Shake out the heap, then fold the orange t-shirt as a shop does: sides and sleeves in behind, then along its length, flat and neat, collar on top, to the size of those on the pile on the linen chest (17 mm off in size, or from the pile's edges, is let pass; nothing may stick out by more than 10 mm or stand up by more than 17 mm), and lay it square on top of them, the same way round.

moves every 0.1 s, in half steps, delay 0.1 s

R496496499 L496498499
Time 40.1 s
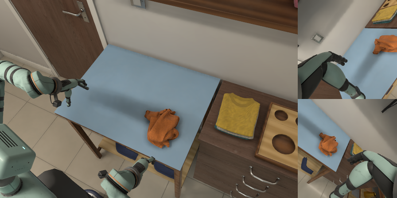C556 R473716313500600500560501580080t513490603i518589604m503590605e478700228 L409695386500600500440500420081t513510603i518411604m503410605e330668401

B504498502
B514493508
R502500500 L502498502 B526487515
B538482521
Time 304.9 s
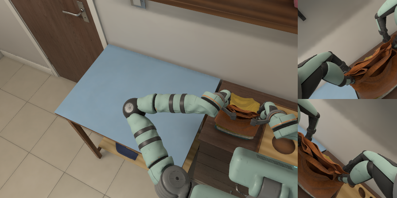C556 R588719367486597520536486592002t515526606i520540605m504541605e653702312 L559719380524597503457514411003t509474605i518460605m505457607e466700368

R499516496498500502500 L501514496498498502500
R500518498496500501500 L500516498
R502516498496500501500 L500516498496500501500
R502512500496500501500 L500514500
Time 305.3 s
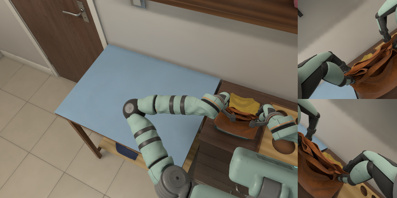C556 R588723367485597518537488592002t515526606i520540605m504541605e654704312 L558723380524597502457512410003t509474605i518460605m505457607e466701368

R502508502 L502508500498500502500
R503506504498500502500 L503504504498500502500
R505504507496500501500 L507502509496500501500
R507502511496500501500 L508502513
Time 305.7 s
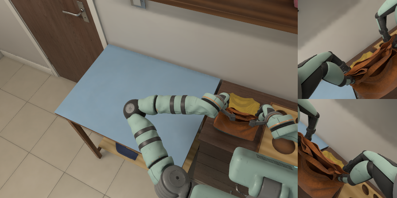C556 R589725368484597516537491593002t515526606i520540605m504541605e654706313 L559725381522597499457509410003t509474605i518460605m505457607e466703369

R508502515 L508502515498500502500
R510502517498500502500e495524505 L508502517498500502500
R510500519 L510500519498500502500
R510500519498500502500 L510502519498500502500
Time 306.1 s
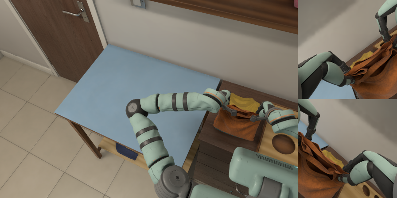C556 R591726372483598513537494593002t515526606i520540605m504541605e653709313 L561726385521598497457506410003t509474605i518460605m505457607e468704370

R510502517496500501500 L510502517498500502500
R508502515 L508502515498500502500
R508502515498500502500 L508502515496500501500
R506504513496500501500 L508502513496500501500
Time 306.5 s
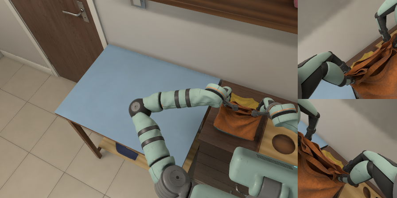C556 R593727376482598511537497593002t515526606i520540605m504541605e652711314 L563728389520598494457503410003t509474605i518460605m505457607e471705371

R506504513496500501500 L508504513496500501500
R508504513496500501500 L508504513496500501500
R508506513496500501500 L506504513496500501500
R508506513496500501500 L506504513498500502500
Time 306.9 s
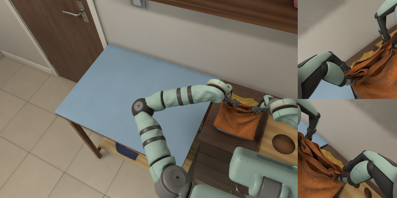C556 R594729380481598506537501593002t515526606i520540605m504541605e651713315 L564729393518598490456499410003t509474605i518461605m505457607e474707372

R506504513497500504500 L506506513498498502500
R506506513497500504500 L508506513496500501500
R506506513496500501500 L508506513496500503500
R506506513496500501500 L506506513496500503500
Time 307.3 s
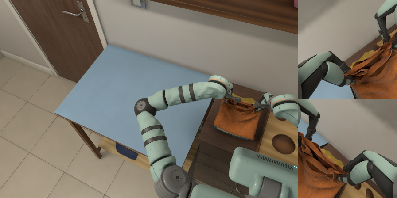C556 R596731383479598504537505593002t515526606i520540605m504541605e651714315 L566731397517598487457495410003t509474605i518461605m505457607e476708373

R507506511496500501500 L507506511496500501500
R507506509496500501500 L505506509
R505504507 L505504509498500502500
R503502506498500502500 L505502507498500502500
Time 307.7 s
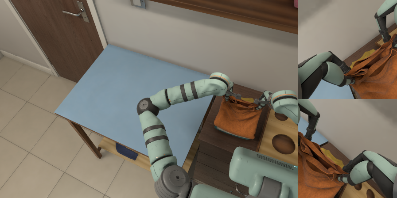C556 R597733386478597500537508593002t515526606i520540605m504541605e649715316 L567733399515598484457492410003t509474606i518461605m505457607e478709374

R503502504 L503502504
R504502503498500500500 L502502502498500500500
R504502503 L502500502498500502500
hold
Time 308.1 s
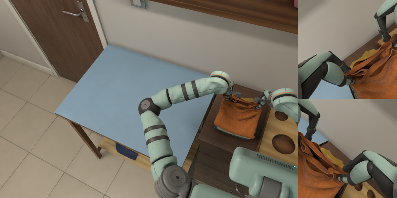C556 R598735388477597498537510592002t515526606i520540605m504541605e648716317 L568734401514597482457490410003t509474606i518461605m505457607e480710374

L502498498
hold
hold
hold
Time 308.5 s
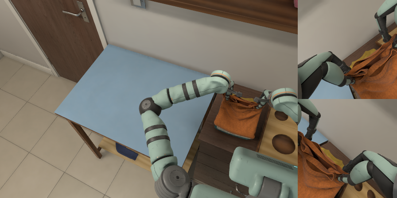C556 R598735388477597498537510592002t515526606i520540605m504541605e648716317 L568735401514597482457490410003t509474606i518461605m505457607e481710374

hold
hold
hold
hold
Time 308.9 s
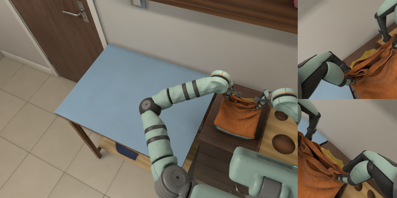C556 R598735388477597498537510592002t515526606i520540605m504541605e648716317 L568735401514597482457490410003t509474606i518461605m505457607e481710374

R502498500498500502500 L502498500
R503502504 L503500504498500500500
R503504508498498502500 L505504507496500501500
R505506511496498501500 L505506509496498501500
